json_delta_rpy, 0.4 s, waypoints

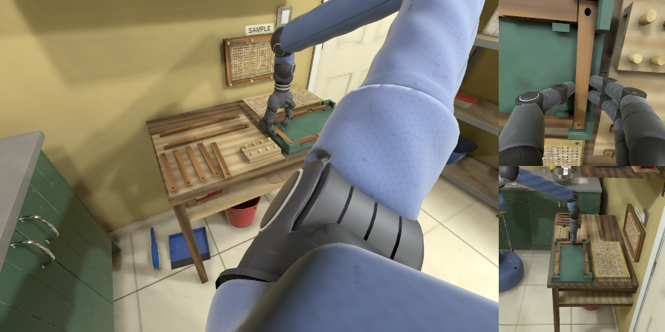R 365 -893 43, 1 2 -100, 59 81 3, 22, tips 0 -23 176, 15 22 178, -15 22 178. Base. Head -63 42. Camera 90 -84 582, 34 -66 -67, -89 -45 0

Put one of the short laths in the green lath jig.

{"arm": {"position": {"x": 0.4, "y": -0.2, "z": 2.4}, "rotation": {"roll": 0.0, "pitch": -0.1, "yaw": 0.0}, "grip": 0.17, "thumb": {"thumb_x": 0.0, "thumb_y": -2.3, "thumb_z": 0.0}, "index": {"index_x": 0.0, "index_y": 2.1, "index_z": 0.0}, "middle": {"middle_x": 0.0, "middle_y": 2.2, "middle_z": 0.0}}}
